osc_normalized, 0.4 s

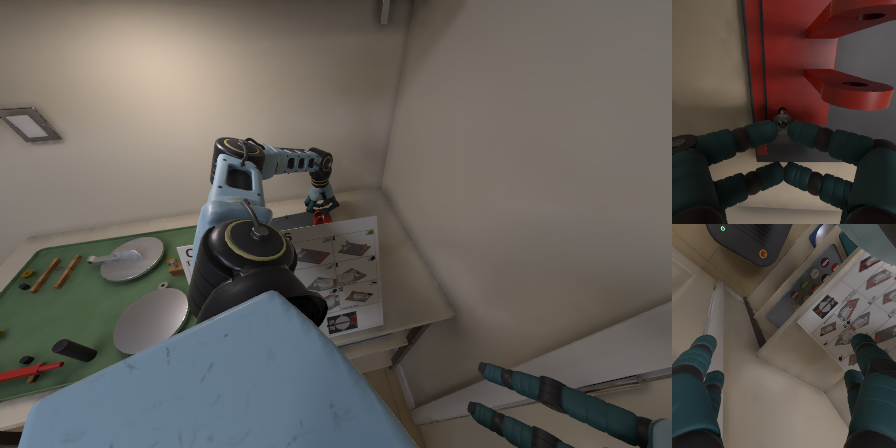R 263 -25 1157, 1 39 -92, -48 81 34, 112, tips 19 -66 131, 19 66 131, -19 66 131, -19 -66 131. L 362 646 853, 0 0 -100, -97 23 0, 6, tips 19 10 110, 19 -12 110, -19 -7 108, -19 7 108. Base. Head 60 46. Camera 93 72 1437, 35 60 -72, 87 -50 0

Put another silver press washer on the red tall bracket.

[0.000, 0.000, 0.000, 0.000, 0.000, 0.000, -1.00, 0.000, 0.000, 0.000, 0.000, 0.000, 0.000, 0.000, 0.000, 0.000, 0.000, 0.000, 0.000, -0.007, -0.001, -0.026, -0.020, -0.003, 0.000, 1.00, 0.000, 0.000, 0.000, 0.000, 0.000, 0.000, 0.000, 0.000, 0.000, 0.000, 0.000, 0.000, 0.000, 0.000, 0.000, 0.000, 0.000]
